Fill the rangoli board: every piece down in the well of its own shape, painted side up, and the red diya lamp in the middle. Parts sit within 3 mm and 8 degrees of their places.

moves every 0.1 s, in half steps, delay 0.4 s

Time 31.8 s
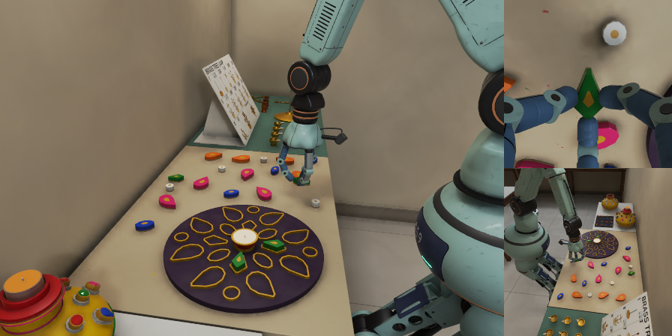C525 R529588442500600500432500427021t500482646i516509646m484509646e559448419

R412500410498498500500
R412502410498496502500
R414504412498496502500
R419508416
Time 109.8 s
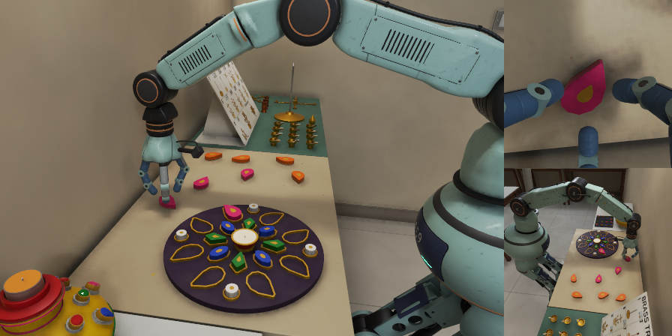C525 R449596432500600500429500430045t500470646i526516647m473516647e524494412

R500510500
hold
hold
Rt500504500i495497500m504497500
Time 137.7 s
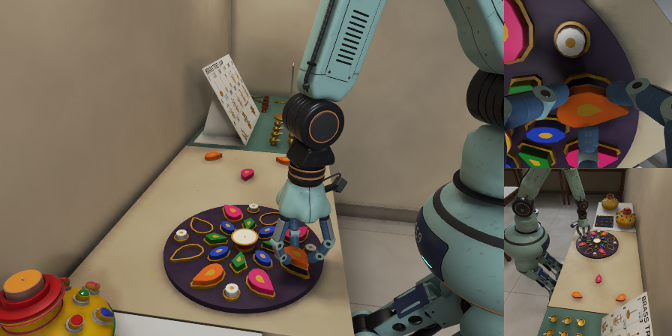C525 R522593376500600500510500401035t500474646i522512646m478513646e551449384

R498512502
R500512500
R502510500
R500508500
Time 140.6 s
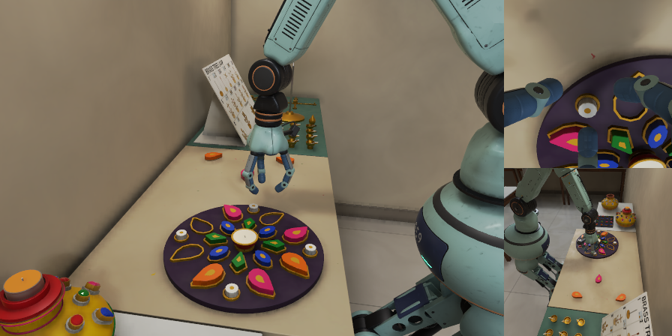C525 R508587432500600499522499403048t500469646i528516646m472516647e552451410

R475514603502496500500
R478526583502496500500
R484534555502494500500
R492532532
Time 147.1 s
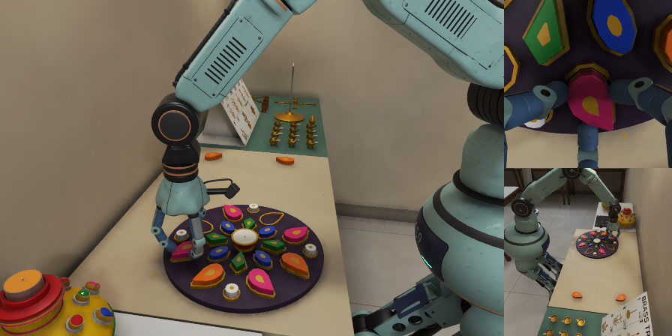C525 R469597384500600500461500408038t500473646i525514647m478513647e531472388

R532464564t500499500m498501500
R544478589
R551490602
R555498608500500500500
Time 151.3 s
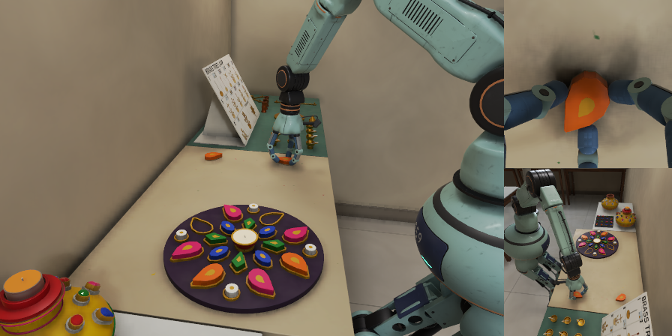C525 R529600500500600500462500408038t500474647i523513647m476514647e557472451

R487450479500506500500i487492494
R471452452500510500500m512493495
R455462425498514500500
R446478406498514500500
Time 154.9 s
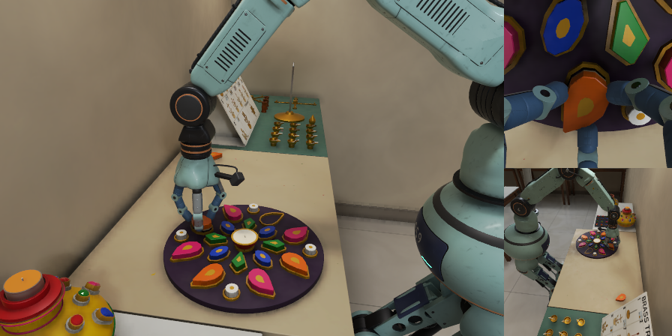C525 R473596405500600500420500440035t500474646i522512646m478512646e532470399

hold
R500498500t500506498i494495498m505496498
Rt500501500i499500500m501500500
R500496500t500498500i502501500m498501500
R500494500t500496500i504502500m496502500
R500488500
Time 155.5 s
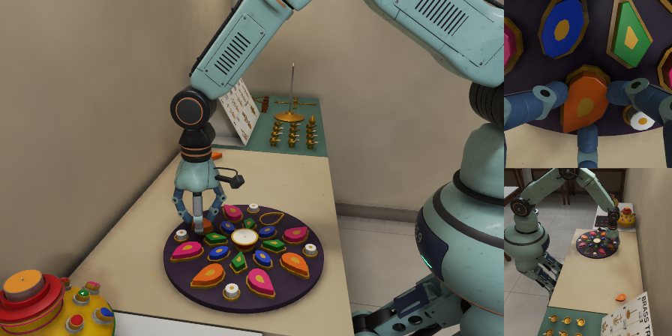C525 R473597405500600500420500440035t500474646i522512646m478512646e532471399

R500478500
R500460500t500499500i502502500m498501500
R500446500t500499500m498501500
R502454500
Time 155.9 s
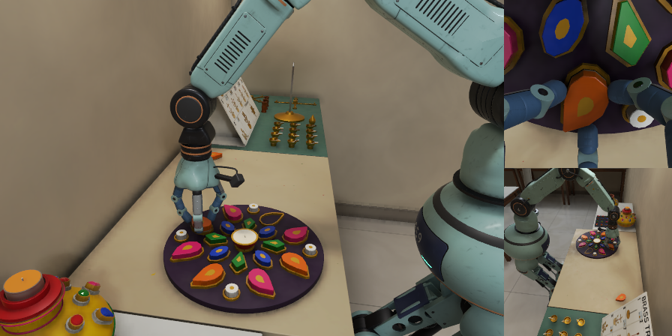C525 R473596405500600500420500440041t500471646i525513646m476514646e533470399

R500470500
R500486500
hold
Rm500501500
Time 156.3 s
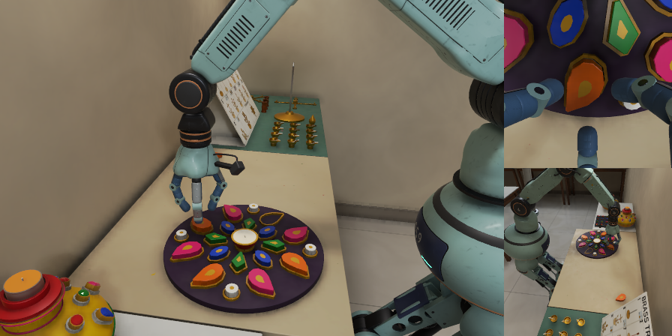C525 R473588405500600500420500440045t500469646i527515646m473515646e536466399

hold
B500499500
B503495500
B508488500
B512482500
B512482500
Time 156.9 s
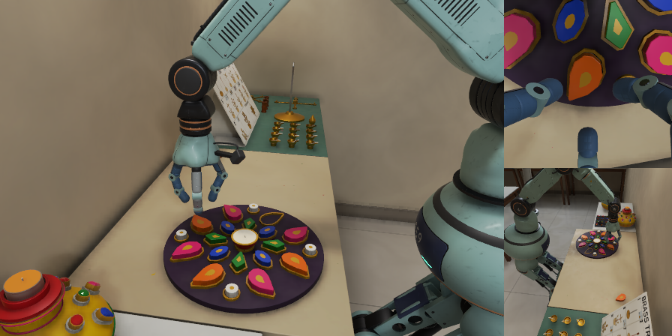C525 R473584405500600500420500440047t500469646i527515646m473516646e537463398

B508488500
hold
hold
hold
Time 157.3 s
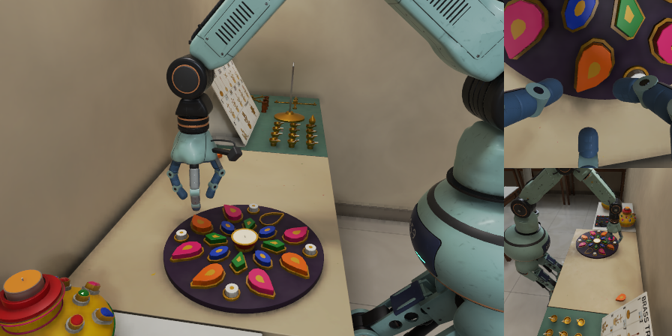C525 R471584409500600500420500440047t500469646i527515646m473516646e535463403

hold
hold
hold
hold
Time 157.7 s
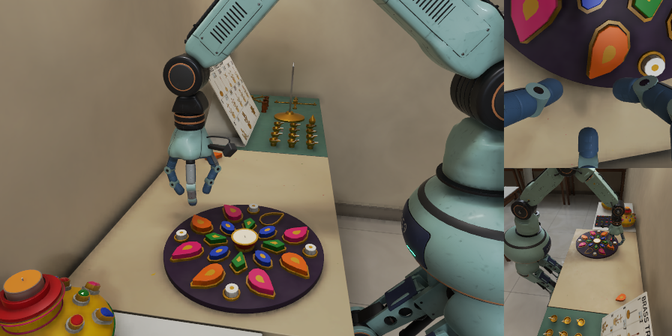C525 R469584413500600500420500440047t500469646i527515646m473516646e533463407

R499500510500498500500
R501500522500496500500
R501502542500496500500
R500502562500494500500
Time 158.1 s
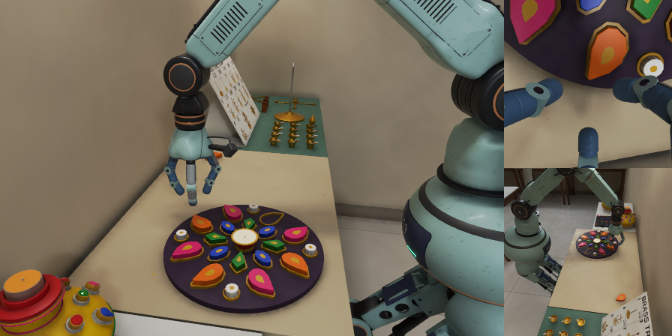C525 R469584413500600500420500440047t500469646i527515646m473516646e533463407

R500502584500492500500
R501502602500492500500
R502504612500494500500
R500504616502494500500
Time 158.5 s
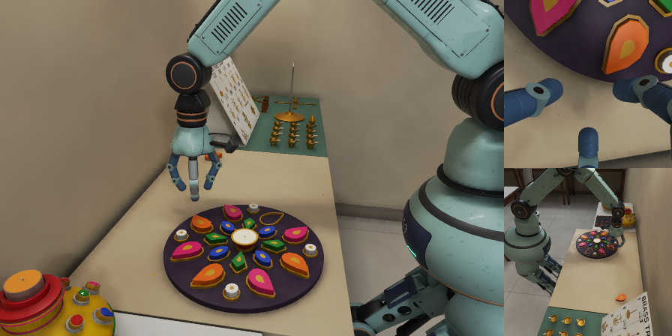C525 R469585422500600500422500437047t500469646i527515646m473516646e533464411

R500506618502492500500
R500506620502492502500
R502506618500494502500
R502508618500494500500
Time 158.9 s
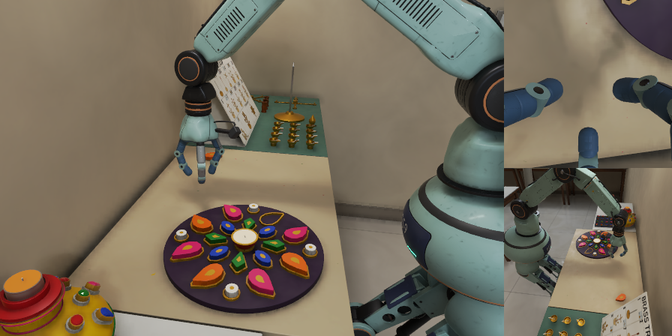C525 R469585446500600499426500433047t500469646i527515646m473516646e533468422

R502512618502492500500
R500514616502492500500
R501516610502494500500
R501518604502494502500
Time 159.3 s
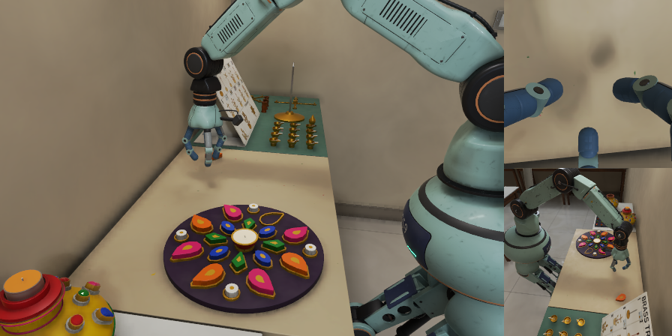C525 R470587472500600499430499429047t500469646i527515646m473516646e533477436

R502520586502494502500
R502522564502494500500
R499522540502494500500
R499520518
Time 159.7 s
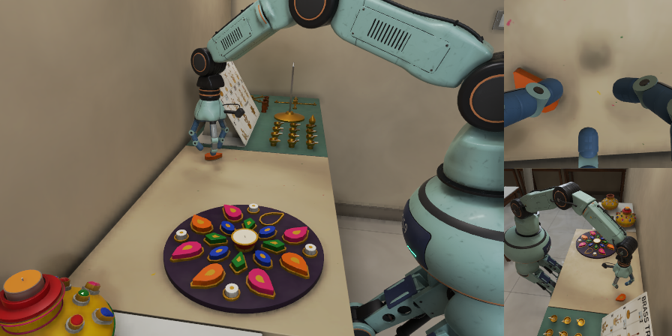C525 R470590497500600499434500425047t500469646i527515646m473516646e533492449

R500510506500498500500
R500502502
hold
hold
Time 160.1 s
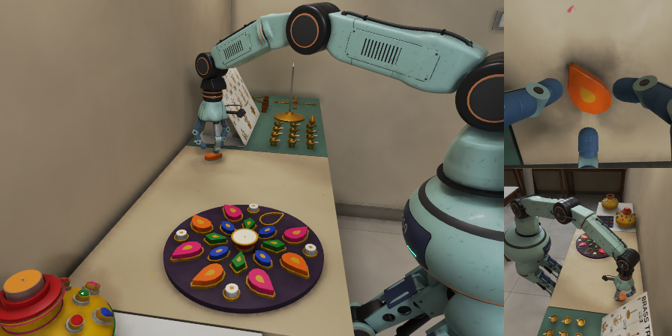C525 R470595507500600500437500423047t500469646i527515646m473516646e533503454

R496506498500498500500
R492512497500496500500
R494516498
R498518500
R500516500
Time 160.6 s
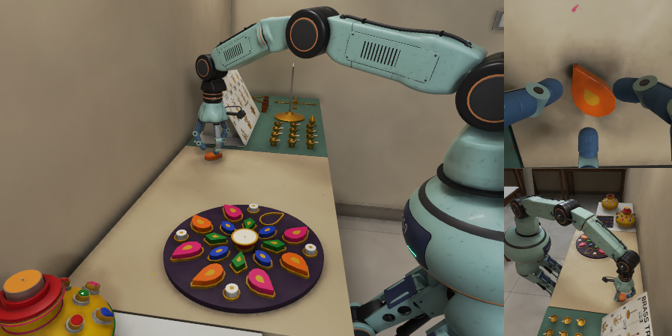C525 R470595507500600500437500422047t500469646i527515646m473516646e533504455

R500512500
hold
R500502500
hold
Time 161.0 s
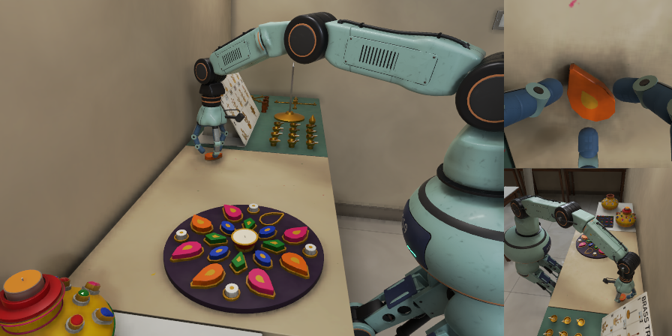C525 R469599507500600500439500421047t500469646i527515646m473516646e532507455

hold
Rt500504500i496498500m503498500
R500502500
Rt500504500
R500502500t500504500i496498500m503498500
Rt500504500i496498500m503498500
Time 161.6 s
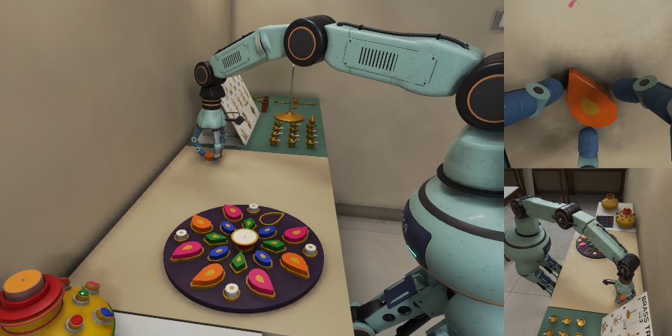C525 R469600507500600500438500421046t500469646i527515646m473516646e532508455

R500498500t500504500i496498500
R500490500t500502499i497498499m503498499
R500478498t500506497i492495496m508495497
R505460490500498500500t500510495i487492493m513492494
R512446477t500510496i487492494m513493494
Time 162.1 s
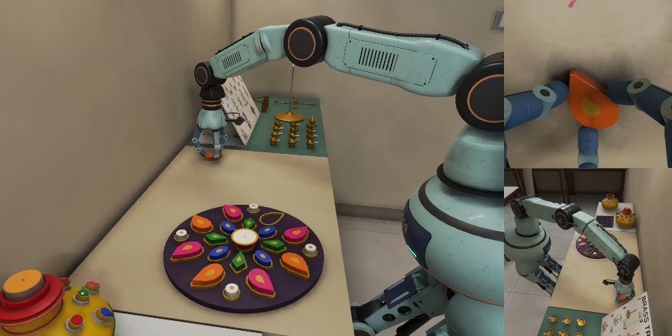C525 R469601507500600500438500421038t500474647i523513647m476514646e532508455

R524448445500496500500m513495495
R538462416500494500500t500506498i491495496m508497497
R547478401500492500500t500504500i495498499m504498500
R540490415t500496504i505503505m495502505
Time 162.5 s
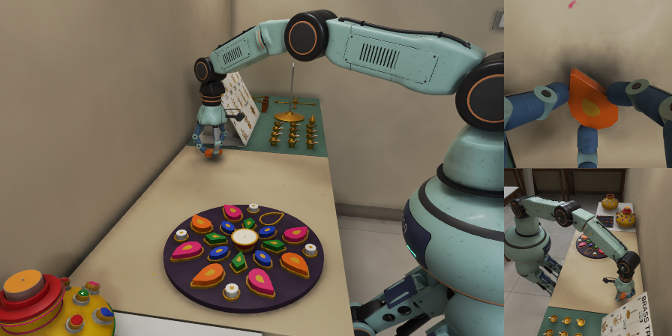C525 R470594505500600500439500421033t500477645i522512646m477511645e533498453

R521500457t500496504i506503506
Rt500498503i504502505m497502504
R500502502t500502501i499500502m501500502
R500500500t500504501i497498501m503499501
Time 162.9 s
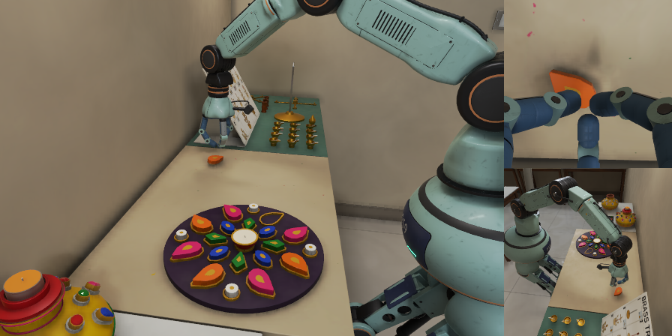C525 R478587487499600500443500418008t500486642i508505641m490506641e537475442

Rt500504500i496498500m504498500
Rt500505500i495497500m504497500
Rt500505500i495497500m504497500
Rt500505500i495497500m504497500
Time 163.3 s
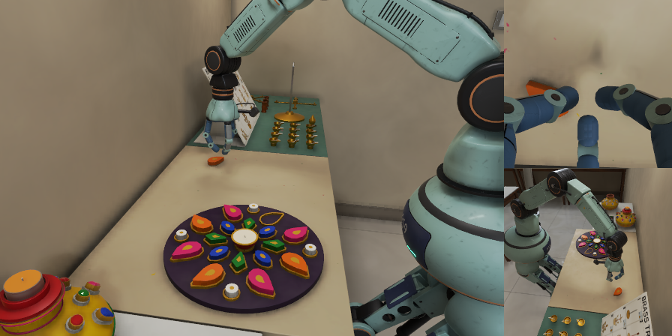C525 R480587484500600500443500418016t500484646i513507647m486509647e537475441

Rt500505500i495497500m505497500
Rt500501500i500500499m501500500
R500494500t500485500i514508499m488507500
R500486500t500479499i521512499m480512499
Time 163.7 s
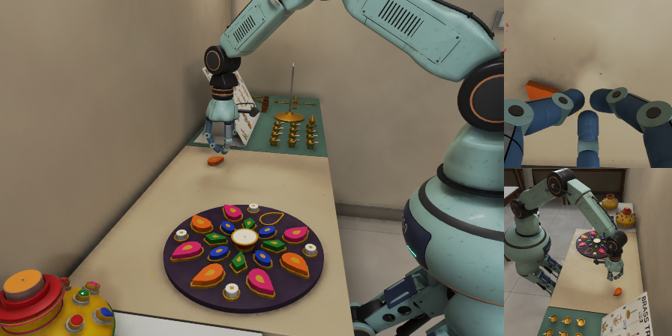C525 R480587484500600500443500418005t500489647i508504647m490506647e537475441

R495478510t500479500
R490472525i512507500
R483478539t500495500
R479492547
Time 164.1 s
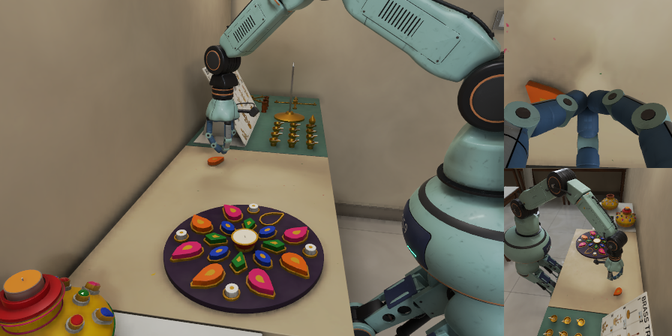C525 R480586484500600500443500418013t500484647i512507647m487507647e537474441

R481498541
R488500527
R495500514
hold
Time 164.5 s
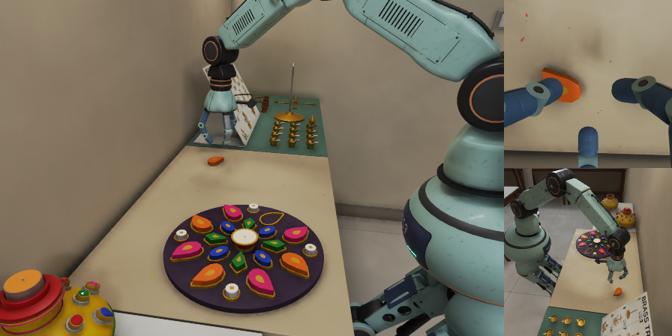C525 R477581490500600500443500418047t500468647i527516647m472516646e537478445

hold
R496504502500496500500
R492512505500490500500
R489528507500484500500
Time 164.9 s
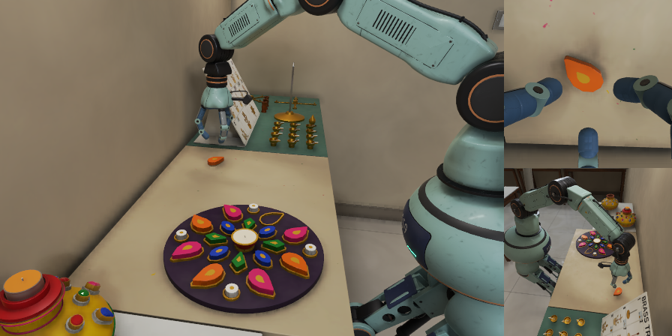C525 R475581496500600500443500418048t500468647i528516647m472516646e536482447

R489542507500480500500
R494550504500476500500
R498548502502478500500
R500536502502484502500
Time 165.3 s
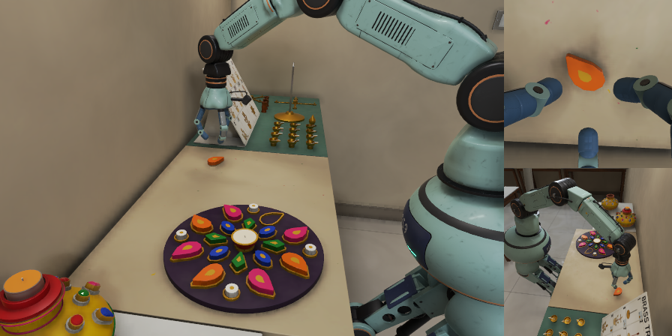C525 R474583496500600500447500415048t500468647i528516647m472516646e535485448

R500524500500488502500
R500510500500492500500
hold
hold
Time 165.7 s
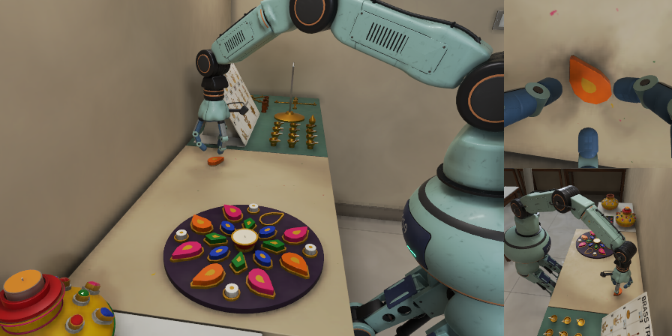C525 R472592497501600500460500408048t500468647i528516647m472516646e533491449

R498510500
R498520500
R500522500
R500518500
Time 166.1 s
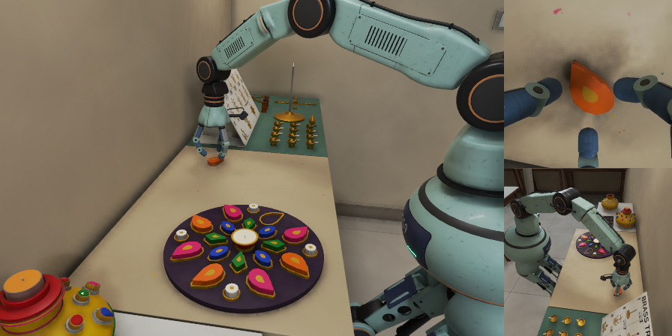C525 R472595497500600500466500406048t500468647i528516647m472516646e533493450

hold
hold
hold
hold
